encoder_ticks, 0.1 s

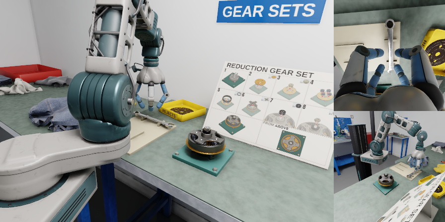R joints 54 -53 18 103 0 58 73, 538 -137 88, 1 0 -100, 29 -96 0, 46, tips 0 -33 158, 33 0 157, 0 32 157, -32 0 157. Torso joints 578. Base. Camera -241 -349 371, 92 17 -36, 20 -98 4
2658,1441,2252,3225,2051,2712,2877,46,0,-33,158,33,0,157,0,32,157,-32,0,157,578,0,0,2048

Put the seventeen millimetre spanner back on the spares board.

2673,1415,2151,3274,2050,2766,2888,93,0,-60,158,62,0,157,0,61,157,-61,0,157,578,0,0,2048
